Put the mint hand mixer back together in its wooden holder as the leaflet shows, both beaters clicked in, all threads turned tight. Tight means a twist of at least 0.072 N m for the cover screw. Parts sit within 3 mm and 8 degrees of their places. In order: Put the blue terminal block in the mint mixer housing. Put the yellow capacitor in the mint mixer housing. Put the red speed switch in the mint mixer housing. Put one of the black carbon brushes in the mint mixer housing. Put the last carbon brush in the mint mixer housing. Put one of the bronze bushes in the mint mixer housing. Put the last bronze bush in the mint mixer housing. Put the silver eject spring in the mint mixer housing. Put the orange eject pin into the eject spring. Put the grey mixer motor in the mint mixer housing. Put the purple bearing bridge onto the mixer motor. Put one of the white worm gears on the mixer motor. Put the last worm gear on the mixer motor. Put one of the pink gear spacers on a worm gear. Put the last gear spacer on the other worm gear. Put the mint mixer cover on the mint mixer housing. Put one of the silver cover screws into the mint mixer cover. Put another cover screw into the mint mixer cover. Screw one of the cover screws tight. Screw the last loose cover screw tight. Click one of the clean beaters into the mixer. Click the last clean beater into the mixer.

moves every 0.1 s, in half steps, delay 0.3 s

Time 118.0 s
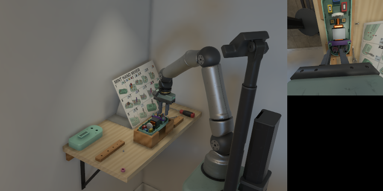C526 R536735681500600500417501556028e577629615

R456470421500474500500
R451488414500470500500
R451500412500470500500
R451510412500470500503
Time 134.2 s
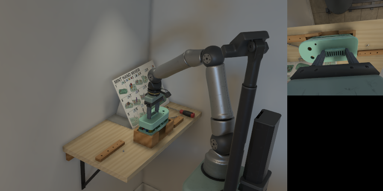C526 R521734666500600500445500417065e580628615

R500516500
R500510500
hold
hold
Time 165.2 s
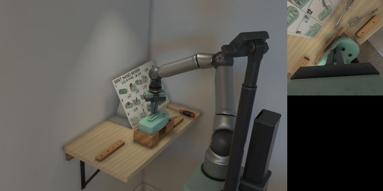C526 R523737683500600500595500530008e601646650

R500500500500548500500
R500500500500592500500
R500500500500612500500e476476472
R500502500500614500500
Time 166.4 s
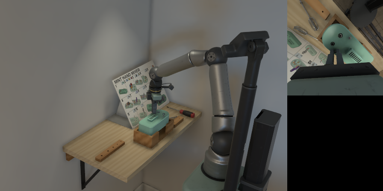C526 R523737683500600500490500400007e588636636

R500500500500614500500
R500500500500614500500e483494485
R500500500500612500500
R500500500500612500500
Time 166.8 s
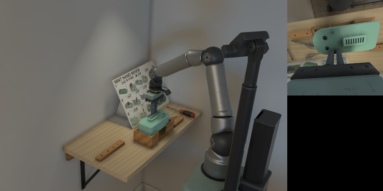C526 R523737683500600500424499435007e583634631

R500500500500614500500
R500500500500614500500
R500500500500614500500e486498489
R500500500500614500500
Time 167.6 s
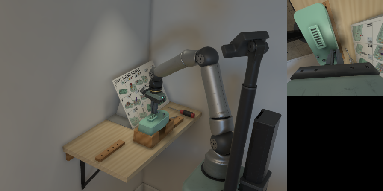C526 R523737683500600500458499591007e575633624

R500500500500614500500e488500492
R500500500500606500500
R500500500500566500500
hold
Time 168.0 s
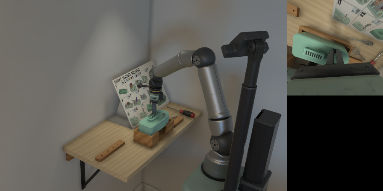C526 R523737683500600501532500595007e572632621

hold
R500500500500500500500
hold
R500500500500500500510
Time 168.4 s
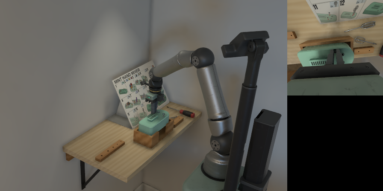C526 R523737683500600501558500581007e570632621

R500500500500500500507
R500500500500492500500
R500500500500452500500
R500500500500408500500
R500500500500390500500
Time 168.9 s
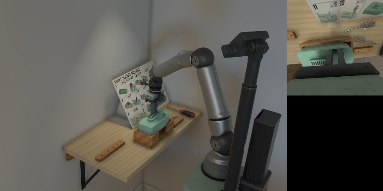C526 R523737683500600501556500583014e571632621

R500500500500386500500
R500500500500386500500
R500500500500386500500e520504519
R500500500500386500500
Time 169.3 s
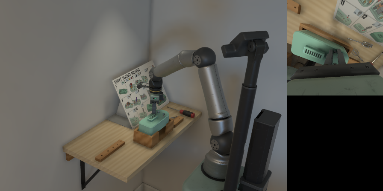C526 R523737683500600501483499599014e573632623

R500500502500386500500
R500500500500386498500
R500500500500386498500
R500500500500386500500
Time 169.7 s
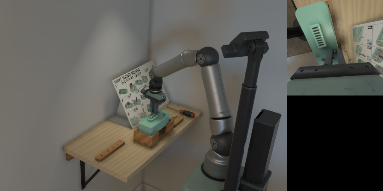C526 R523737683499600500414499551014e577633626

R500500500500386500500e522504520
R500502498500386500500
R502502500500386500500
R500500500500386500500
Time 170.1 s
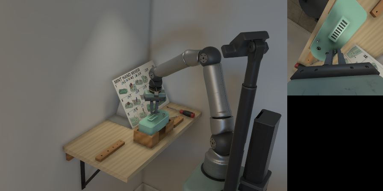C526 R523737683500600500406500466014e581634630

R500500500500386500500
R500500500500386498500e525512526
R500500500500386498500
R500500502500388500500
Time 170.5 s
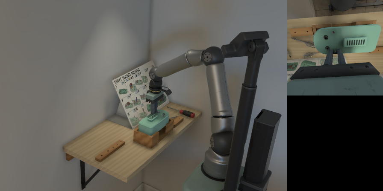C526 R523737683500600500465500406014e585635633

R500500498500386500500
R500500498500386500500
R500500500500386500500e528520531
R500500502500386500500
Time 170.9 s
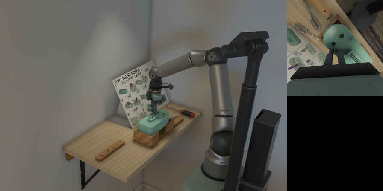C526 R523737683500600500549500413014e591638639

R500500502500386500500
R500500500500386500500
R500502500500394500485
R500502500500436500500
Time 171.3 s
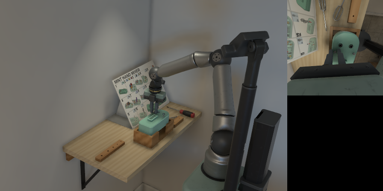C526 R523737683500600500598500481014e597642645

R500502498500478500500
hold
R500502498500508500500e501502504
R500502498498548500500
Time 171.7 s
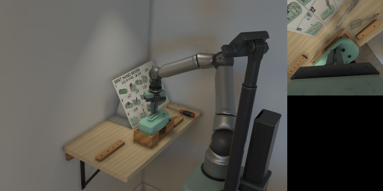C526 R523737683500600501595500532007e601645649

R500502498498592500500
R500502498500612498500
R500502498500614498500
R500502498500616500500
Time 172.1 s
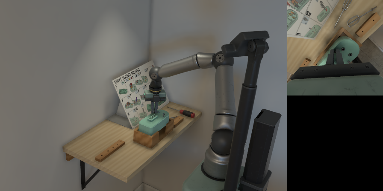C526 R523737683500600500600500497007e598643647

R500502498500616500500e474484472
R500502498500614500500
R500502500500614500500
R498502500500614500500
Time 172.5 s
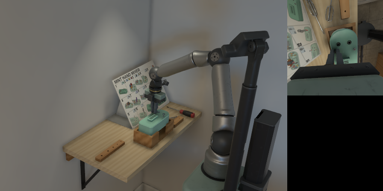C526 R523737683500600500562500421007e592638640

R498502500500614500500
R498502500500614500500e481492483
R498502500500614500500
R498502500500614500500
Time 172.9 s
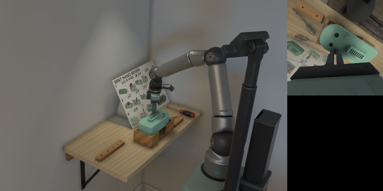C526 R523737683500600500480500402007e586635634

R498502500500614500500
R498502500500614500500
R500502500500614500500
R500502502500614500500e487496486
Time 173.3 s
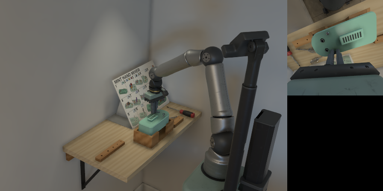C526 R523737683500600500407500462007e582634630

R500502502500614500500
R500502502500614500500
R500502502502614500500
R500502502502614500500
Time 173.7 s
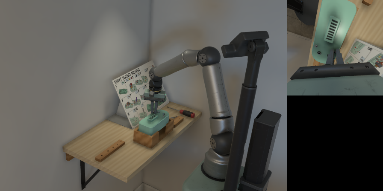C526 R523737683500600499407500536007e578633627

R500502500500614500500
R500502500500614500500e488500490
R500502500500614500500
R502500500500614500500
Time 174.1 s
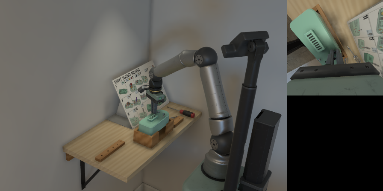C526 R523737683500600500467500595007e574633623

R502500500500606500500
R500500500500566500500
R500500500500524498500
hold
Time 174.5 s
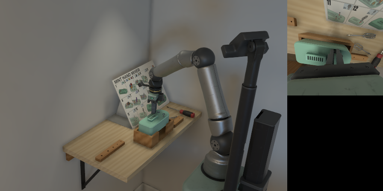C526 R523737683499600500549500587007e571632621

hold
R500500500500498500510
R500500500500500500508
R500502500500492500500
